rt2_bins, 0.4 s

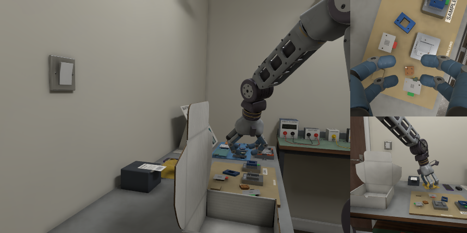R 610 -432 138, 14 -39 -91, -94 -33 0, 36, tips 18 -26 130, 18 26 131, -18 26 131, -18 -25 130. Camera 556 549 360, 31 -95 -10, -95 -31 2

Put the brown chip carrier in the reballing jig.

0 128 128 99 128 128 128 182 128 128 128 128 128 128 128 128 128 128 128 128
